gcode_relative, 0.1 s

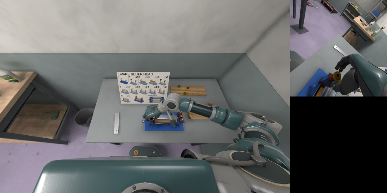R 319 -46 161, 0 -1 -100, -11 99 -1, 35, tips 15 22 124, 24 72 126, 7 72 125, -10 40 66, -22 38 59. Base. Head 0 60. Camera 120 -5 795, 50 0 -86, 0 -100 0

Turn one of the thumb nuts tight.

G91 G1 X-1.0 Y0.4 Z-0.3 A-0.3 B0.0 C11.7 S34.0
